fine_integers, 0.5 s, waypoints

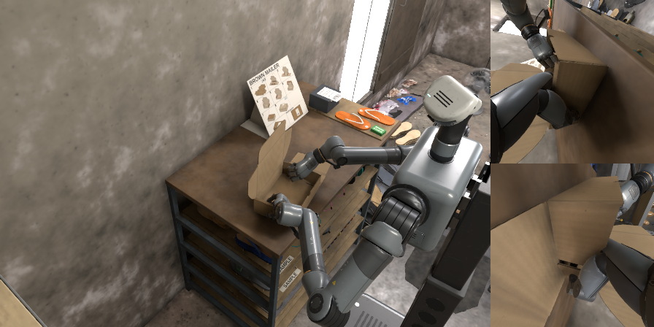R 570 -115 22, 79 1 -62, -6 100 -6, 0, tips 14 31 108, 24 45 103, 6 45 64, -14 44 56. L 512 118 31, 64 8 -76, -12 99 0, 13, tips 15 -34 122, 25 -63 123, 6 -63 123, -14 -64 121. Base. Camera -34 1011 1249, 44 -59 -68, -81 -59 0
57020,-11500,2186,-996,22337,-311,0,1398,3064,10806,2389,4524,10349,560,4492,6361,-1362,4350,5625,51159,11756,3130,-1501,24373,556,1286,1532,-3395,12218,2503,-6343,12350,560,-6318,12312,-1411,-6413,12111,0,0,0

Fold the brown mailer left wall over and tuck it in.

57162,-11500,1567,-1028,22227,-241,0,1948,4960,9772,2291,3691,9894,560,4526,6391,-1349,4303,5629,51324,11742,3025,-1493,24388,545,1485,1590,-3445,12054,2503,-6643,12350,560,-6455,12313,-1400,-6694,12109,1,0,-7
